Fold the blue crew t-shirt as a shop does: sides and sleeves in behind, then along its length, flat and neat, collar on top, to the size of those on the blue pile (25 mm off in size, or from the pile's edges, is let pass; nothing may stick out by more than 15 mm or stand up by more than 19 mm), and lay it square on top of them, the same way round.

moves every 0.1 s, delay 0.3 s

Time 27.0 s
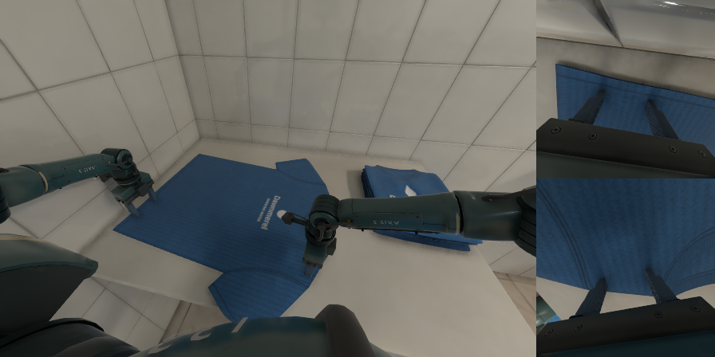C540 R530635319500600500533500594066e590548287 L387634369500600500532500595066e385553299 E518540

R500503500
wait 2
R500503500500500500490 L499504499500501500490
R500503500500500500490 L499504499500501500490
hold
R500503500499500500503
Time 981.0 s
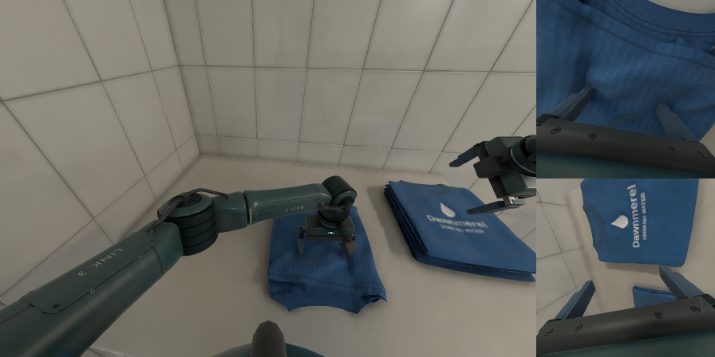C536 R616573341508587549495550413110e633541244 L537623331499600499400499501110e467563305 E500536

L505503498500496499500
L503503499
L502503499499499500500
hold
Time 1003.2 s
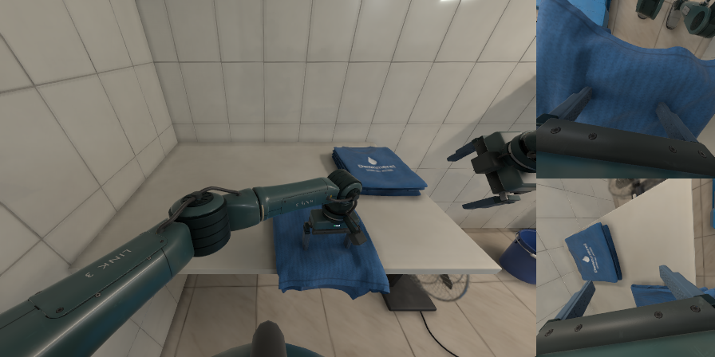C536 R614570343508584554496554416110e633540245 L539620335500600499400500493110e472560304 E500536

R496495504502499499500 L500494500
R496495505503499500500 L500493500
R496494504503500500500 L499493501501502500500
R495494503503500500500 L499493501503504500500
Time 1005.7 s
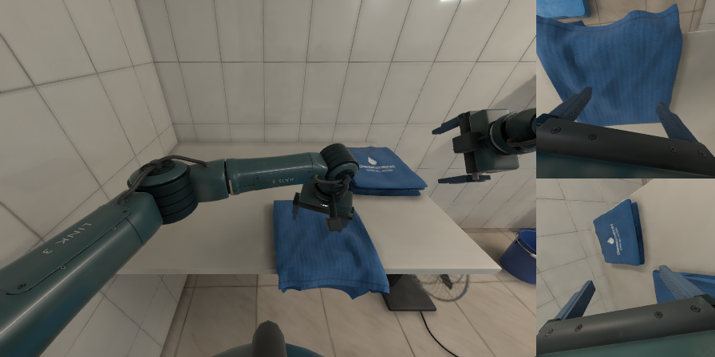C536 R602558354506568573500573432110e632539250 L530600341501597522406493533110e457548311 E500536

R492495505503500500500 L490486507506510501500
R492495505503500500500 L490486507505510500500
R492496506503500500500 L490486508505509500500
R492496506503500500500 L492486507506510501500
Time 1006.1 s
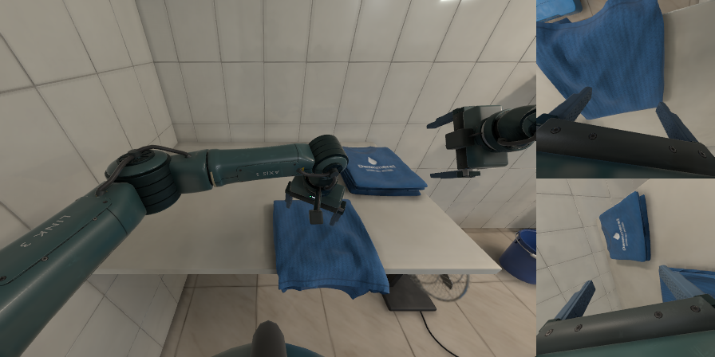C536 R599556356505564576501577436110e632539252 L525594344504595530412489546110e450545312 E500536

R493496506503500500500 L493486507508510501500
R493495506503500500500 L492485509510511501500
R492495506503500500500 L493485510511511502500
R492496506503500500500 L493484510511511502500
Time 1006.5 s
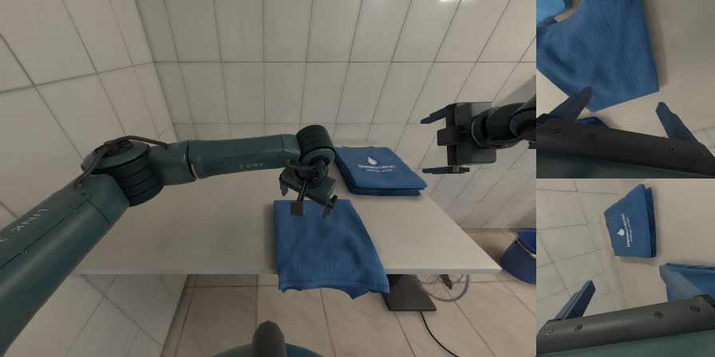C536 R596554359506561579501579439110e631539254 L521587347508592539420483557110e443541312 E500536

R492497506503501500500 L493484510511511501500
R492496506503501500500 L493484511511512501500
R492496506503500500500 L493483512511512502500
R492496506503500500500 L494483511511511502500
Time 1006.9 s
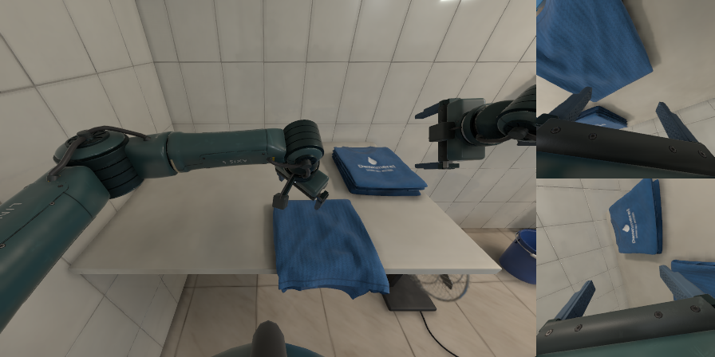C536 R592552362506557582501582443110e630539257 L518580351514584552431471566110e436537312 E500536

R492497506503500500500 L495483511512511501500
R492497506 L494484512512511501500
R491496506502500500500e496496509 L494484512511511501500
R492496506503501500500e497495507 L495484511510511501500
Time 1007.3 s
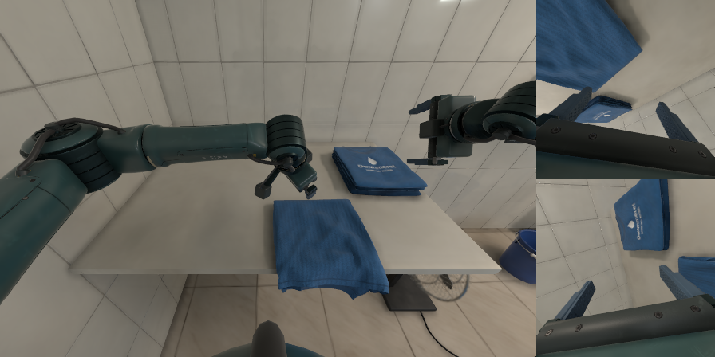C536 R589550364506553585500585447110e629538260 L515573356522575562444457571110e429534311 E500536

R492496506503501500500 L496484511511511502500
R492497506503500500500 L497485511511511502500
R492497506503500500500 L497486511511511501500
R492497506503500500500 L497487510511511501500
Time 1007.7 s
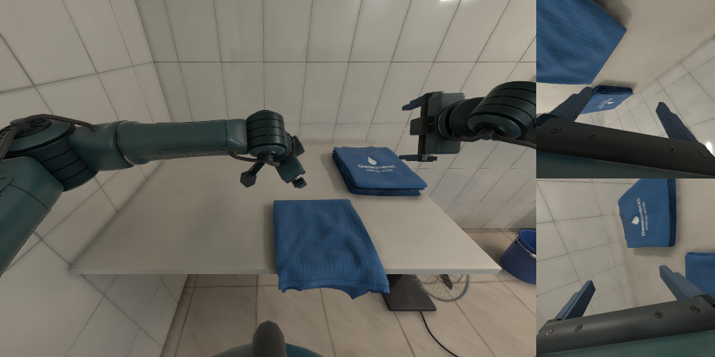C536 R585548367507550586500587450110e628537264 L513566361531565570458444571110e422533309 E500536

R492497506503500500500 L498488509510510501500
R492497506 L498489509509509501500
R492497505502500500500 L498490508509508502500
R492497505503500500500 L498490508508506502500
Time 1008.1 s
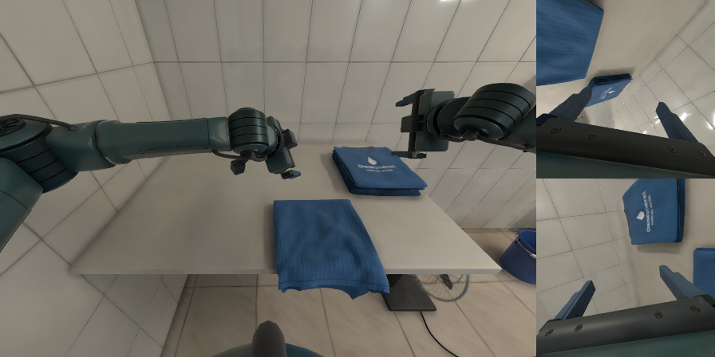C536 R582547370507546588500589454110e627537267 L512560365542554573471432567110e416533307 E500536

R492498505503500500500 L498490508507504502500
R493498506502500500500 L498491508506504502500
R493498506502500500500 L499492508506504502500
R493498505503501500500 L499492508507504502500
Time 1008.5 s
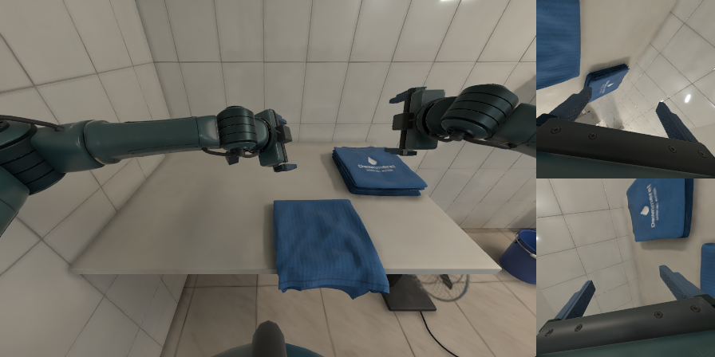C536 R578546372507543590500590457110e625537270 L511555369547546575479423561110e413532306 E500536

R493498504 L499492507507504502500
R492498504502500500500 L499492507506504501500
R493498505502500500500 L499493507505504501500
R494499505502500500500 L499494507505504502500
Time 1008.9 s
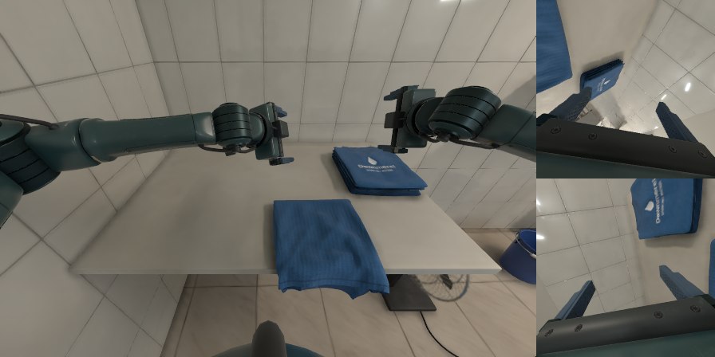C536 R575545374508540591500592460110e623537273 L511552372551540576486417554110e412532306 E500536

R494499505502500500500 L499494506506503502500
R494499504502500500500 L499494506506503501500
R494499504502500500500 L499495506505503501500
R494499504502500500500 L500495505505503502500
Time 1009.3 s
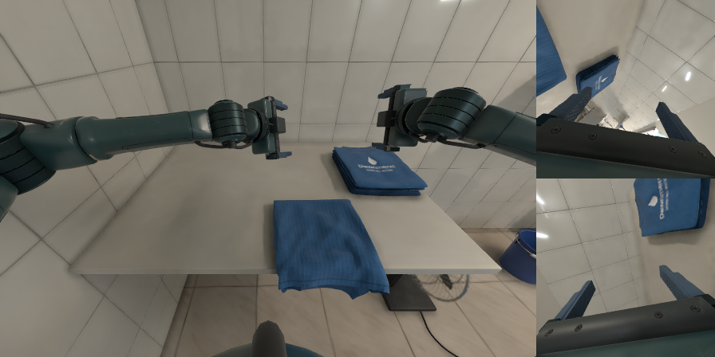C536 R572544377508537593500593463110e622537276 L510549375554535576491412547110e411532305 E500536

R494499503 L501495505505503502500
R495499503501500500500 L501496505504503501500
R495499504502500500500 L500496504504503501500
R495500503 L500497504504503501500
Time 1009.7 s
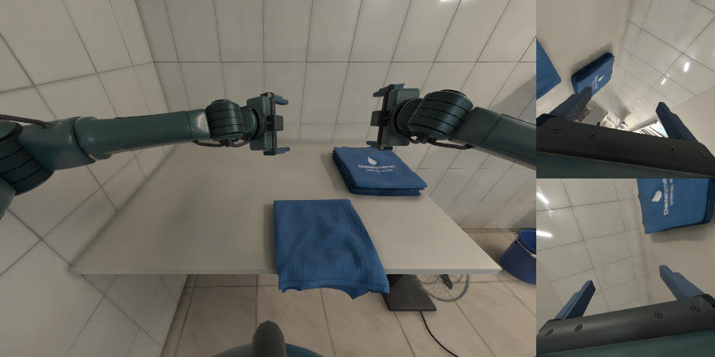C536 R570544378508535593500594465110e620538278 L510546378557531576495409541110e411532305 E500536

R496500503501501500500 L500497504503502501500
R496499503501501500500 L500497504503502501500
R496500502501500500500 L501497503503502501500
R497500502e499496501 L500498503503502501500
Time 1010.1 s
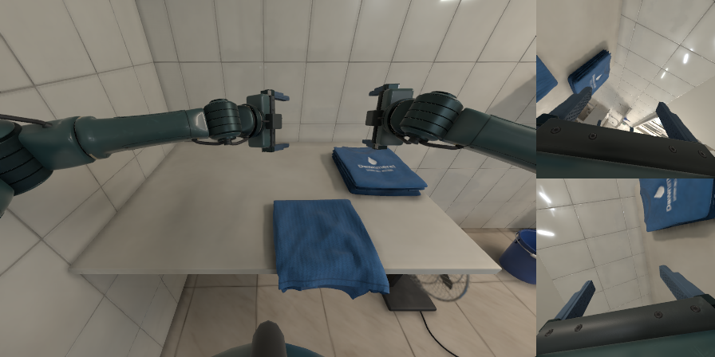C536 R568544380509533594500595467110e619538280 L510545380559528575498407536110e410532305 E500536

R498500502501500500500 L501498502
L500499502501501500500
R499500500
hold
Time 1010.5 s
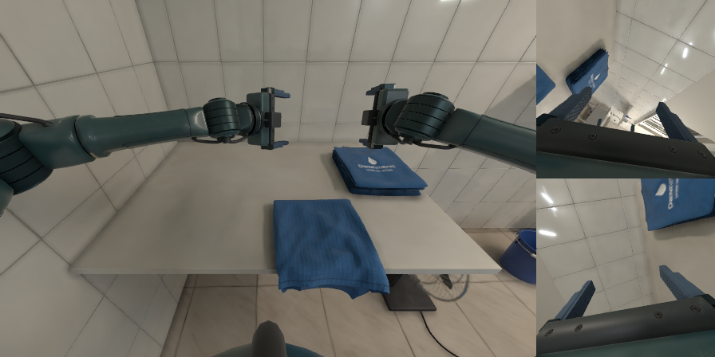C536 R566543381509531595500595469110e618537282 L510544381561525575500405532110e411531305 E500536

hold
hold
B495500500
B485500500
B474500500
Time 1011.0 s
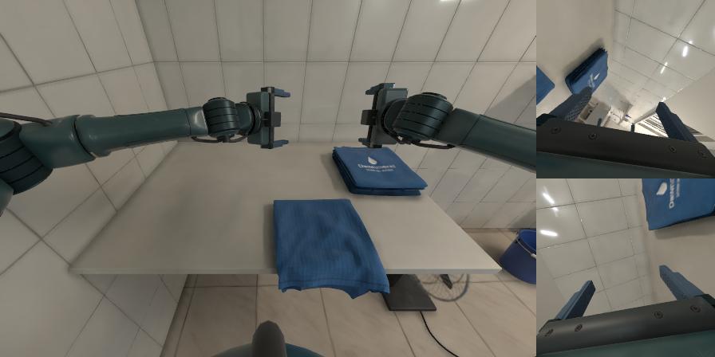C536 R566543381509531595499595469110e618537282 L510543381562525575500405531110e411531305 E500536

B464500500
B455501500
B448501500
B442501500
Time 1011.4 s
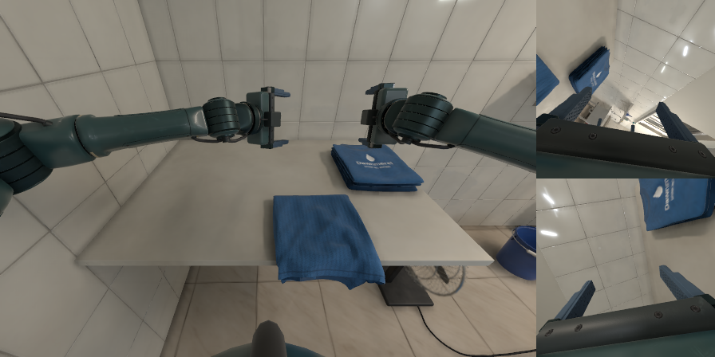C536 R566543381509531595499595469110e618537282 L510544381562525575500405532110e411531305 E500536

B438500500
B434500500
B433501501
B434501501
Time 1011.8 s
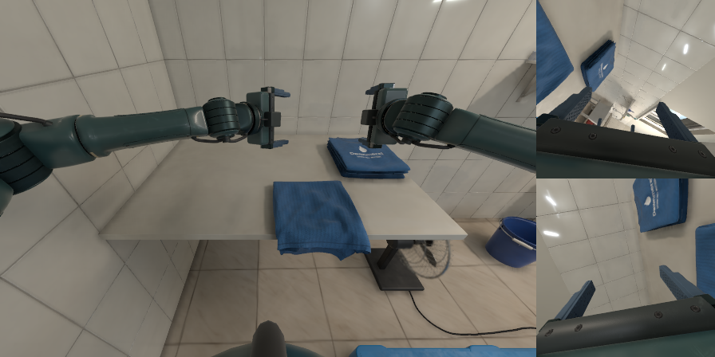C536 R566543381509531595500595469110e618537282 L510544381562525575500405532110e411531305 E500536

B438501500
B442500500
B447500500
R500500501 B454500500
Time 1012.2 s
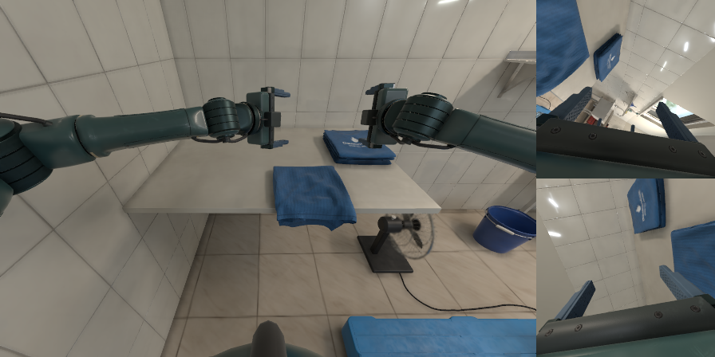C536 R566543381509531595500595469110e618537282 L510543381562525575500405531110e411531305 E500536

B462501500
B472501500
B482500500
hold
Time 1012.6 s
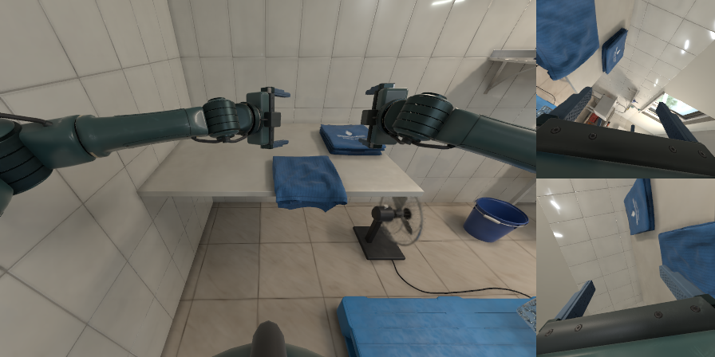C536 R566543381509531595499595469110e618537282 L510543381562525575500405531110e410531305 E500536

hold
hold
hold
hold
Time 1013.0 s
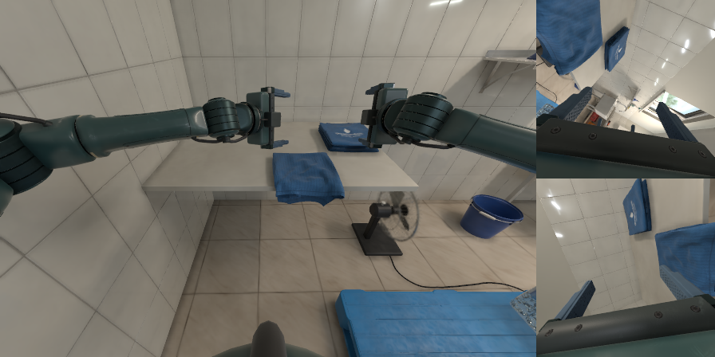C536 R566543381509531595499595469110e618537282 L510543381562525575500405531110e410531305 E500536

hold
hold
R500501500 L500501500
R500503500e500503500 L500503500e500503500
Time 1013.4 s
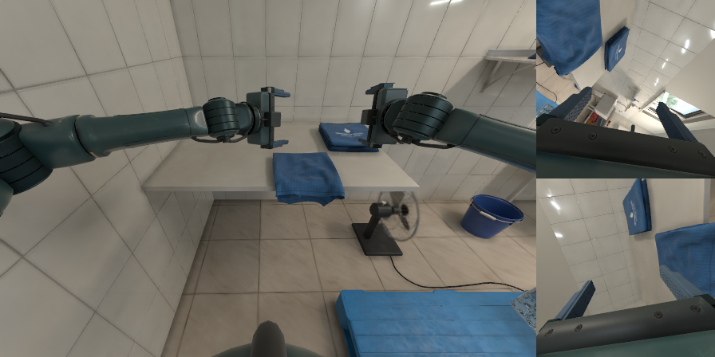C536 R566543381509531595499595469110e618537282 L510544381562525575500405532110e410531305 E500536

R500507500e500507500 L500507500e500507500
R500511500e500511500 L500511500e500511500
R500514500e500514500 L500514500e500514500
R500517500e500517500 L500517500e500517500
R500520500e500520500 L500520500e500520500
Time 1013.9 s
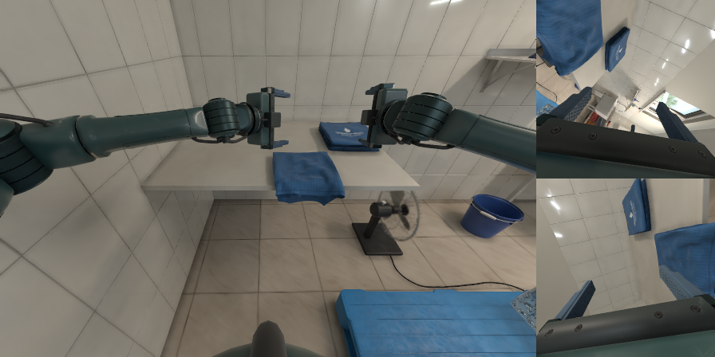C536 R566543381509531595499595469110e618538282 L510544381562525575500405532110e411532305 E500536

R500524500e500522500 L500524500e500523500
R500527500e500524500 L500526500e500526500
R500524500e500524500 L500525500e500525500
R500522500e500523500 L500522500e500522500
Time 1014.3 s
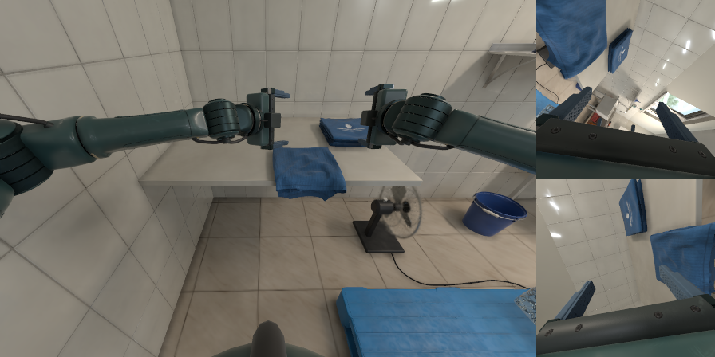C536 R566544381509531595499595469110e618538282 L510544381562525575500405531110e410533305 E500536

R500522500e500522500 L500522500e500522500
R500522500e500522500 L500522500e500522500
R500521500e500521500 L500521500e500521500
R500521500e500521500 L500521500e500521500
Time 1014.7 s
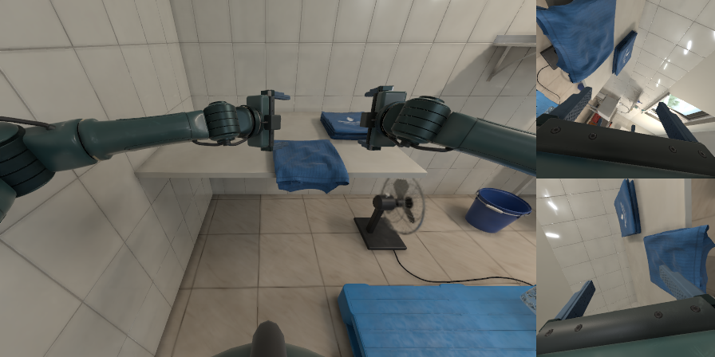C536 R566545381509531595499595469110e618539282 L510545381562525575500405531110e410534305 E500536

R500520500e500521500 L500520500e500520500
R500521500e500521500 L500521500e500521500
R500520500e500520500 L500520500e500520500
R500519500e500520500 L500519500e500520500
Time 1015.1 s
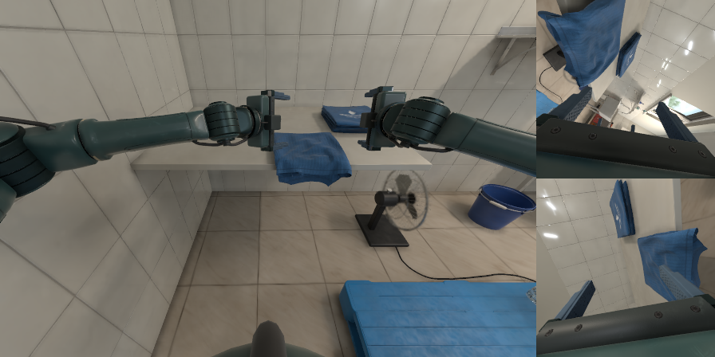C536 R566545381509531595500595469110e618539282 L510545381562525575500405531110e410534305 E500536

R500520500e500520500 L500520500e500520500
R500521500e500520500 L500521500e500520500
R500520500e500520500 L500520500e500520500
R500519500e500520500 L500519500e500519500
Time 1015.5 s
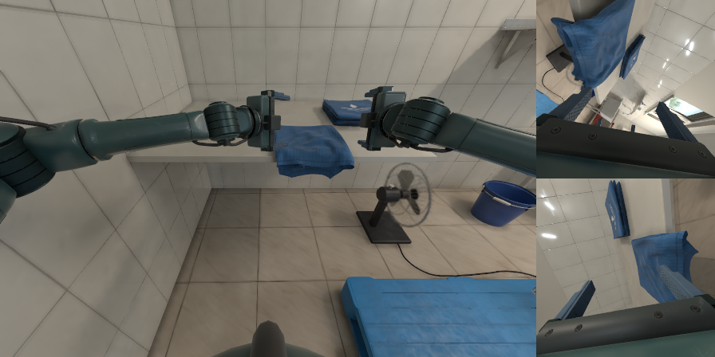C536 R566545381509531595499595469110e618539282 L510545381562525575500405531110e410534305 E500536

R500519500e500519500 L500519500e500519500
R501519500e500518500 L500519500e500519500
R500518500e500518500 L500519500e500519500
R500518500e500519500 L500518500e500518500
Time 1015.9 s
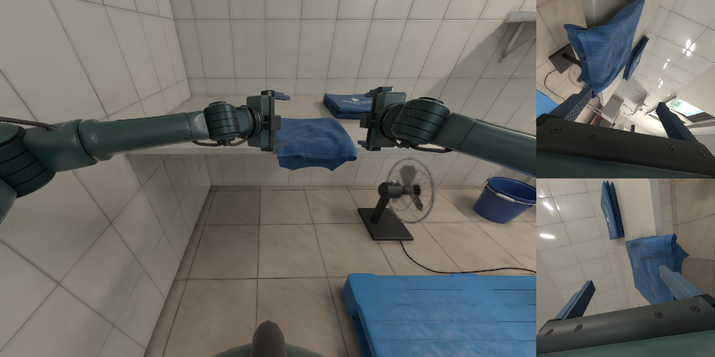C536 R566545381509531595499595469110e618539282 L510545381562525575500405532110e410534305 E500536

R500518500e500518500 L500518500e500518500
R500518500e500518500 L500518500e500518500
R500519500e500519500 L500519500e500519500
R500518500e500519500 L500518500e500518500
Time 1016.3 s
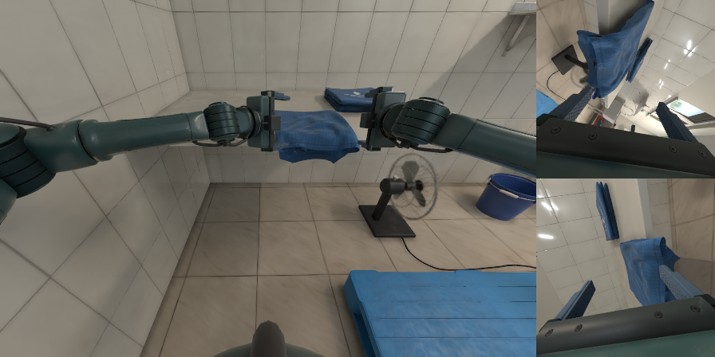C536 R566545381509531595499595469110e618539282 L510545381562525575500405531110e410534305 E500536

R500518500e500518500 L500518500e500518500
R500518500e500518500 L500518500e500518500
R500519500e500518500 L500519500e500518500
R500517500e500517500 L500517500e500517500
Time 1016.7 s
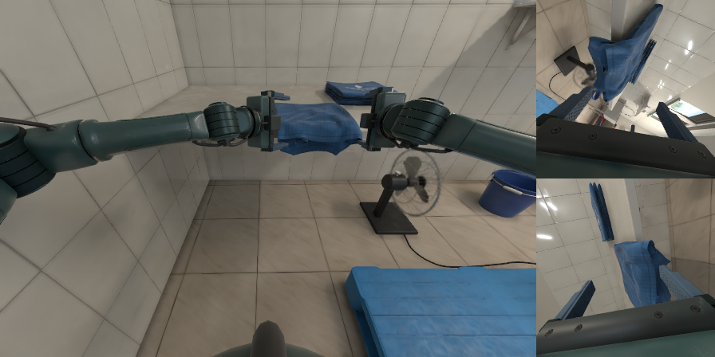C536 R566545381509531595499595469110e618539282 L510545381562525575500405531110e410534305 E500536

R500516500e500516500 L500516500e500517500
R500516500e500517500 L500516500e500517500
R500517500e500517500 L500517500e500517500
R500518500e500517500 L500517500e500517500
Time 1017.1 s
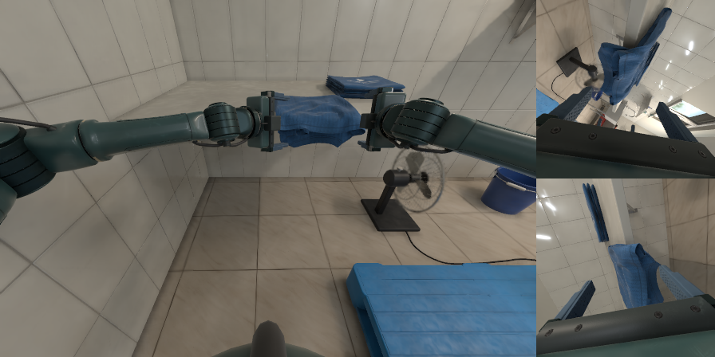C536 R566545381509531595500595469110e618539282 L510545381562525575500405531110e410534305 E500536

R500517500e500517500 L500517500e500516500
R500514500e500516500 L500515500e500515500
R500511500e499513500 L500511500e500512499
R500507500e500510500 L500507500
